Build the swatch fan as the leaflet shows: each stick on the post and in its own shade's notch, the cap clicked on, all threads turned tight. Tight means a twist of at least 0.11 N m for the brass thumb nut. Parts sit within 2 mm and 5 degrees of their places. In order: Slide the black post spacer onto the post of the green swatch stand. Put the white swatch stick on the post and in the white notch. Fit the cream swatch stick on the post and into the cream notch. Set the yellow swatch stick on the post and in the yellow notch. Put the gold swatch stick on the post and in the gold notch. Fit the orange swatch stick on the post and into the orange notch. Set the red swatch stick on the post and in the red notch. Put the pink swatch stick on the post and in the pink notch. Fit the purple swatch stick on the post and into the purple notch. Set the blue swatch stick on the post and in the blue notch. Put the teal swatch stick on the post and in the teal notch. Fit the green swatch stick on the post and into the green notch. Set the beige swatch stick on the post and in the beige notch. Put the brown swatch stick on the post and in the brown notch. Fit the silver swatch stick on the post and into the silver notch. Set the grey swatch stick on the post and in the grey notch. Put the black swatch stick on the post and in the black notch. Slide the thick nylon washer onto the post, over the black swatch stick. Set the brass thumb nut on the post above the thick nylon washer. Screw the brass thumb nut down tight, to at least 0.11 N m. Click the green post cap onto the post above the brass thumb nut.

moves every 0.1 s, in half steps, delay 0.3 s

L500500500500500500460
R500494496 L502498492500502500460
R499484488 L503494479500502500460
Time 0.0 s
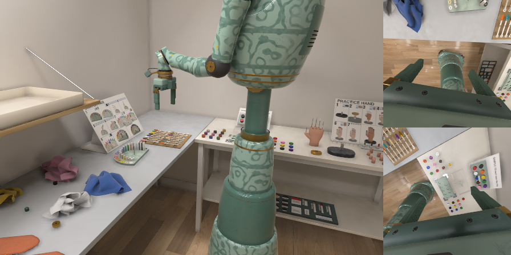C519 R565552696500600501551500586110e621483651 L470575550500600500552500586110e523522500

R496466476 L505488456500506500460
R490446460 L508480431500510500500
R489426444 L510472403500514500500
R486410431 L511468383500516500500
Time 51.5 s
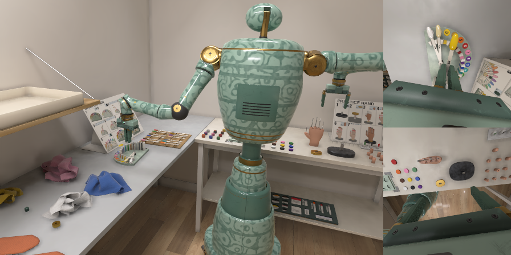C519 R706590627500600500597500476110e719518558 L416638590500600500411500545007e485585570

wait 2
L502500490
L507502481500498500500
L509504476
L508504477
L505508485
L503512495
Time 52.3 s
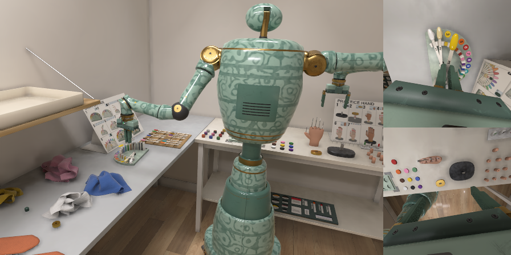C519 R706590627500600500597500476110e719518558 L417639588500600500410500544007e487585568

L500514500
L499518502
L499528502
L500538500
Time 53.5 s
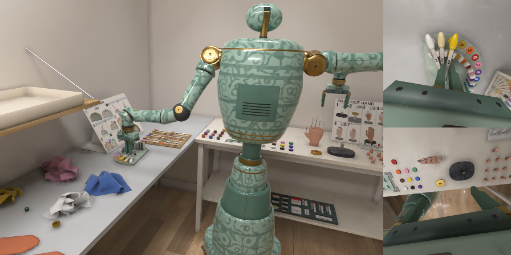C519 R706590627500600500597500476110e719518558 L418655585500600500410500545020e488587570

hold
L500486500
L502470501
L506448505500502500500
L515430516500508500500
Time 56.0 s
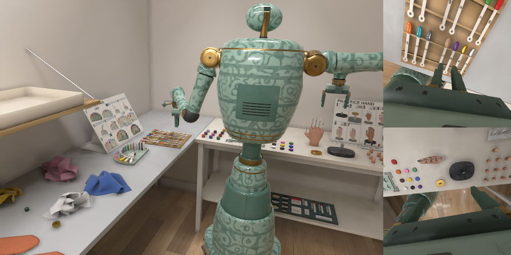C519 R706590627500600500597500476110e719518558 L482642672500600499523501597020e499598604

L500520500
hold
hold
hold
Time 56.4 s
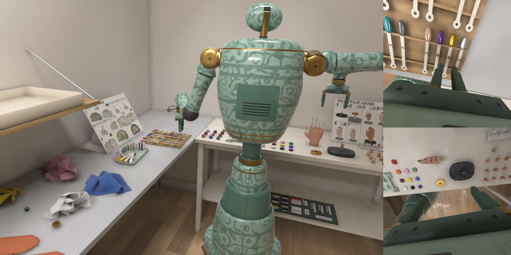C519 R706590627500600500597500476110e719518558 L485652677500600500529500596020e499597605

hold
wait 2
L498512499
L497524501
L497528501
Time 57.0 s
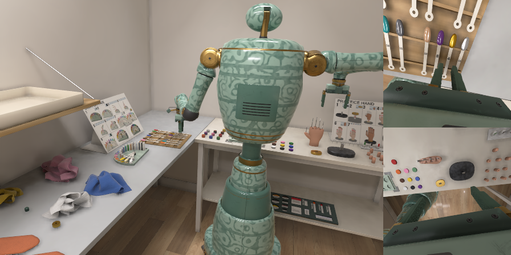C519 R706590627500600500597500476110e719518558 L485652677500600500529500596020e499597605

L499526502
L500516500
L500506500500502500486
hold
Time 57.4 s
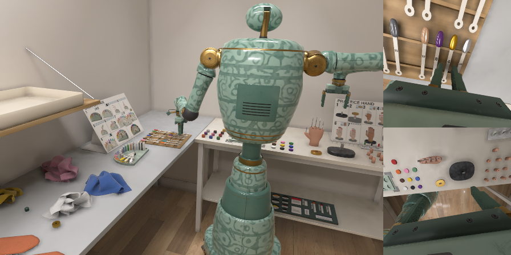C519 R706590627500600500597500476110e719518558 L485658677500600500529500596020e498597606

hold
hold
hold
L498498499500500500497
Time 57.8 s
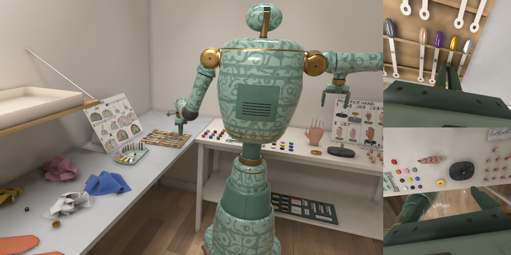C519 R706590627500600500597500476110e719518558 L484658677500600500530500595007e498597606

L498498499500500500504
hold
L500500500
L500494500
L500482500
L499462497500498500500
L495438491
L485422480500492500500
L470418461500484500500
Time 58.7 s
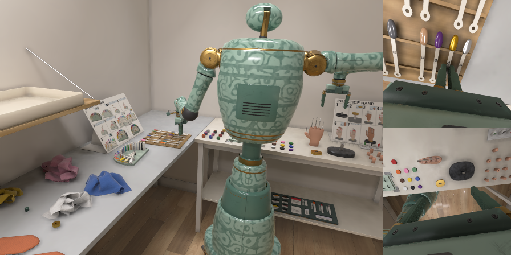C519 R706590627500600500597500476110e719518558 L484656677500600500530500595007e498597605

L451434439498476499500
L435458418497470501500
L423478406497464501500
L421492401500462500500
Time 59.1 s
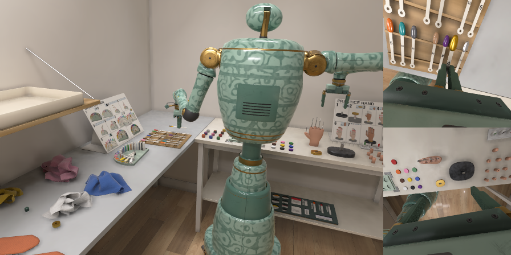C519 R706590627500600500597500476110e719518558 L480640671500600501522499598007e499598601

L419498400500460500500
L419500400499460502500
L419500400499462502500
L419500400500462500500
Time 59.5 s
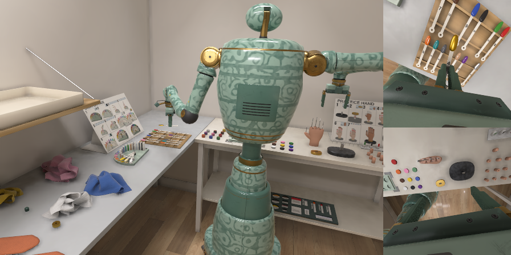C519 R706590627500600500597500476110e719518558 L464636652500600501496499600007e497596588

L418498402500460500500
L418498402499460502500
L418498402499462502500
L419500400500462500500e479482479
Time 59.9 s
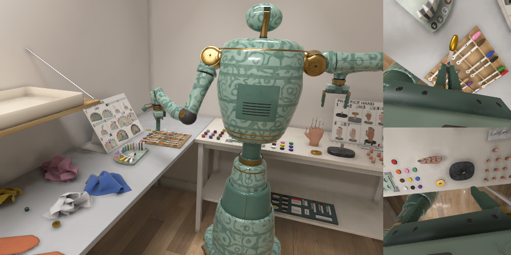C519 R706590627500600500597500476110e719518558 L447636631501600501468500595007e495593577

L420500402500462500500
L423502406499464502500
L431502417499468502500
L445502434499474502500
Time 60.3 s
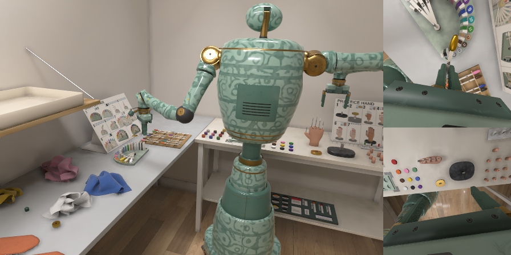C519 R706590627500600500597500476110e719518558 L430636610501600501442500582007e490589572

L464506459499482502500
L480510477497490501500
L491508491
hold
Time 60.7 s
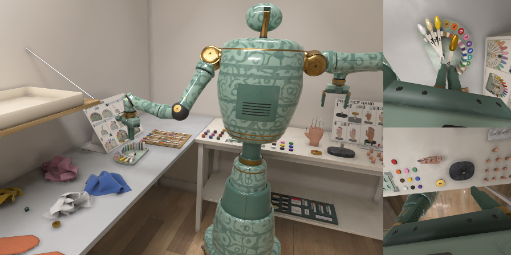C519 R706590627500600500597500476110e719518558 L417637593500600501425500566007e484585570

L500500500
hold
hold
hold
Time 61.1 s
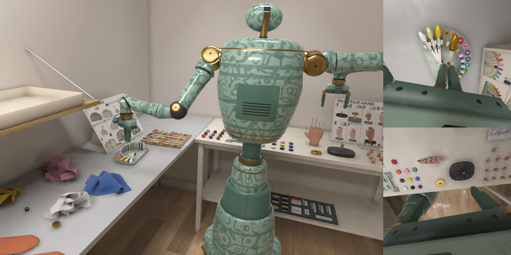C519 R706590627500600500597500476110e719518558 L415638592500600500424500565007e484584570

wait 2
L501502489
L503504479
L504504473
L503504475
L501508483
L499510493
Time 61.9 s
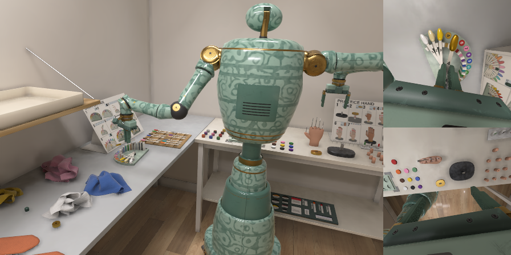C519 R706590627500600500597500476110e719518558 L416639588500600500424500565007e485584568

L498514499
L499516502
L500528500
L500538500
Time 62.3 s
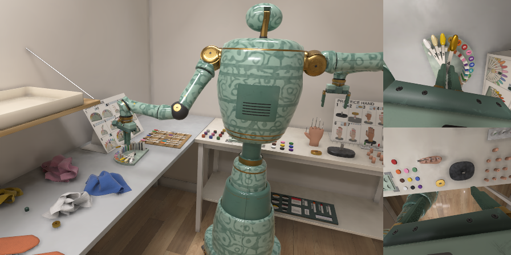C519 R706590627500600500597500476110e719518558 L416642586500600500424500565007e485584568

L500544500
L499542502
L500536500
L500526500500500500513
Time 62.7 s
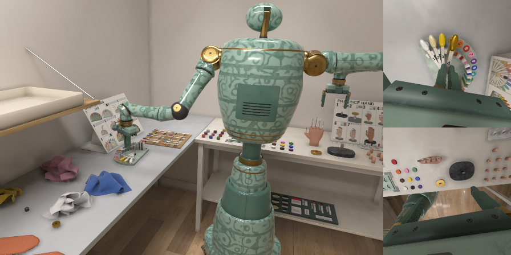C519 R706590627500600500597500476110e719518558 L416648586501600500424501565007e485585569

L500514500
L498502499
hold
L500498500
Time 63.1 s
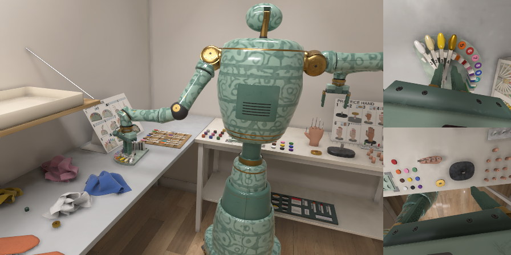C519 R706590627500600500597500476110e719518558 L416654586501600500424501565020e485585571

hold
hold
L500486500
L502470501
L508446506502504501500
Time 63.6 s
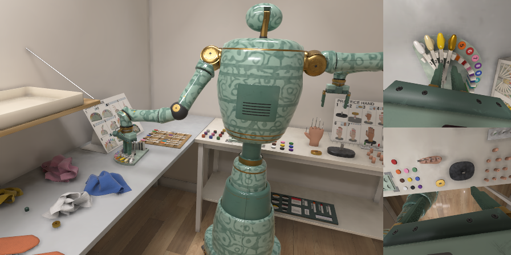C519 R706590627500600500597500476110e719518558 L416654586500600500424501565020e485585571

L522430515500510500500e520506485
L545430537500526500500
L567446558500540500500
L588468575498552499500
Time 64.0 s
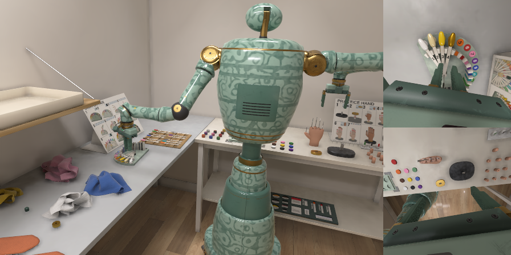C519 R706590627500600500597500476110e719518558 L419642589500600500428500569020e487586568

L598488584498558499500
L602498588499560497500e547520504
L604502589499560497500e541520511
L604506589501562498500e536518513
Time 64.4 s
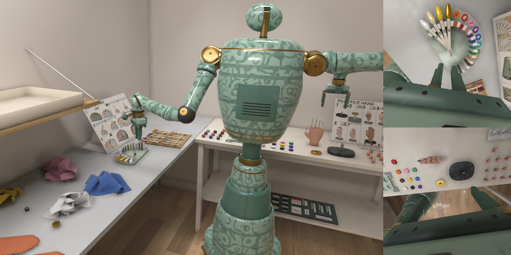C519 R706590627501600500597500476110e719518558 L434636602499600499454500589020e496589566

L604510589501562498500e530518516
L600522587499560497500e529518523
L594536582499556497500
L571554565501542498500
